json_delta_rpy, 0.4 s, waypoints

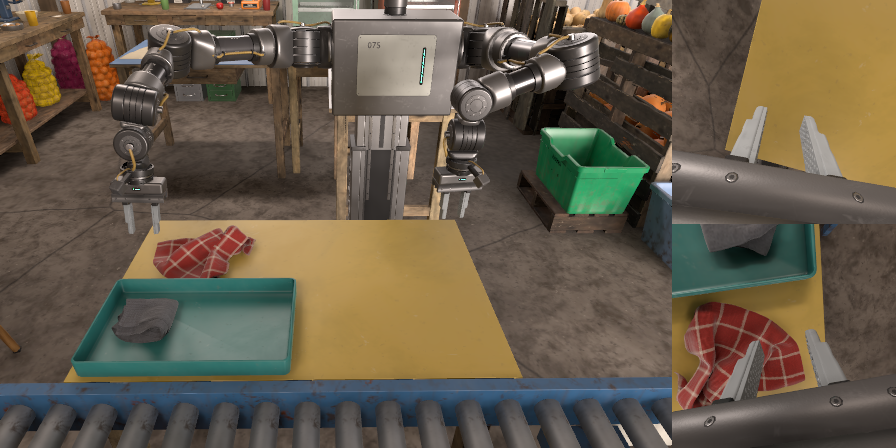R 545 -624 966, 14 -7 -99, 9 -99 8, 45. L 475 121 962, -1 0 -100, 12 -99 0, 36. Base. Camera 1460 -195 1572, -84 2 -55, 2 100 1

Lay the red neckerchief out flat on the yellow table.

{"right": {"position": {"x": -108.9, "y": -22.1, "z": -33.3}, "rotation": {"roll": 5.5, "pitch": 8.0, "yaw": 2.2}, "grip": 0.31}, "left": {"position": {"x": 0.0, "y": 0.1, "z": 0.0}}}
